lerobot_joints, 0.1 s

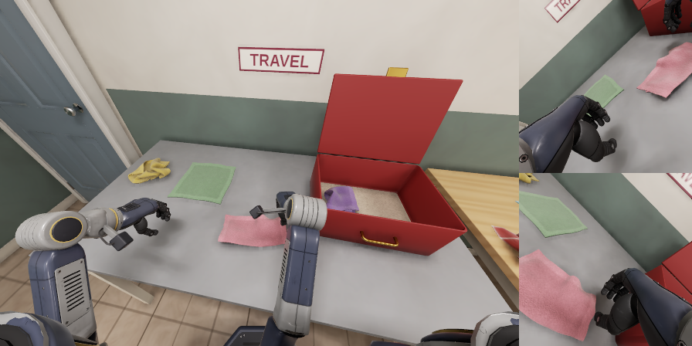R joints -78 39 67 118 -35 -86 -13, 453 -74 907, 6 0 -100, 100 5 6, 33, tips 15 23 124, 21 71 125, 4 71 125, -12 70 121, -28 72 109. L joints 80 28 -48 122 54 -97 -21, 405 308 931, 13 -5 -99, -93 34 -14, 32, tips 15 -23 124, 21 -70 125, 4 -71 125, -13 -71 122, -28 -73 110. Torso joints 538. Base. Head 0 42. Camera 116 2 1406, 74 0 -67, 0 -100 0
{"right_j1.pos": -78.3, "right_j2.pos": 39.3, "right_j3.pos": 66.9, "right_j4.pos": 117.7, "right_j5.pos": -35.3, "right_j6.pos": -85.9, "right_j7.pos": -13.3, "right_grip.pos": 34, "right_thumb_x.pos": 14.8, "right_thumb_y.pos": 22.9, "right_thumb_z.pos": 124.1, "right_index_x.pos": 20.9, "right_index_y.pos": 70.7, "right_index_z.pos": 124.9, "right_middle_x.pos": 3.8, "right_middle_y.pos": 70.9, "right_middle_z.pos": 125.3, "right_ring_x.pos": -12.5, "right_ring_y.pos": 70.3, "right_ring_z.pos": 121.3, "right_little_x.pos": -27.6, "right_little_y.pos": 72.4, "right_little_z.pos": 109.0, "left_j1.pos": 80.2, "left_j2.pos": 28.4, "left_j3.pos": -47.8, "left_j4.pos": 122.2, "left_j5.pos": 53.6, "left_j6.pos": -96.6, "left_j7.pos": -20.7, "left_grip.pos": 34, "left_thumb_x.pos": 15.1, "left_thumb_y.pos": -23.2, "left_thumb_z.pos": 124.1, "left_index_x.pos": 20.9, "left_index_y.pos": -70.4, "left_index_z.pos": 125.2, "left_middle_x.pos": 4.2, "left_middle_y.pos": -70.7, "left_middle_z.pos": 125.3, "left_ring_x.pos": -12.6, "left_ring_y.pos": -70.7, "left_ring_z.pos": 122.0, "left_little_x.pos": -27.7, "left_little_y.pos": -72.7, "left_little_z.pos": 109.7, "t1.pos": 538.2, "forward.pos": 0.0, "left.pos": 0.0, "turn_left.pos": 0.0, "pan.pos": 0.0, "tilt.pos": 42.0}

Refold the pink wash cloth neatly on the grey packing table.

{"right_j1.pos": -76.7, "right_j2.pos": 40.9, "right_j3.pos": 64.9, "right_j4.pos": 120.4, "right_j5.pos": -35.4, "right_j6.pos": -88.8, "right_j7.pos": -16.4, "right_grip.pos": 34, "right_thumb_x.pos": 14.9, "right_thumb_y.pos": 23.4, "right_thumb_z.pos": 124.0, "right_index_x.pos": 20.7, "right_index_y.pos": 71.1, "right_index_z.pos": 125.2, "right_middle_x.pos": 4.0, "right_middle_y.pos": 71.2, "right_middle_z.pos": 125.4, "right_ring_x.pos": -12.4, "right_ring_y.pos": 69.7, "right_ring_z.pos": 121.2, "right_little_x.pos": -27.5, "right_little_y.pos": 72.6, "right_little_z.pos": 109.0, "left_j1.pos": 80.2, "left_j2.pos": 28.4, "left_j3.pos": -47.9, "left_j4.pos": 122.2, "left_j5.pos": 53.6, "left_j6.pos": -96.6, "left_j7.pos": -20.7, "left_grip.pos": 34, "left_thumb_x.pos": 14.9, "left_thumb_y.pos": -23.1, "left_thumb_z.pos": 124.5, "left_index_x.pos": 20.9, "left_index_y.pos": -70.2, "left_index_z.pos": 125.2, "left_middle_x.pos": 4.0, "left_middle_y.pos": -71.2, "left_middle_z.pos": 125.0, "left_ring_x.pos": -13.1, "left_ring_y.pos": -70.2, "left_ring_z.pos": 122.0, "left_little_x.pos": -27.8, "left_little_y.pos": -72.4, "left_little_z.pos": 109.4, "t1.pos": 538.2, "forward.pos": -0.1, "left.pos": 0.2, "turn_left.pos": 0.0, "pan.pos": 0.1, "tilt.pos": 42.0}
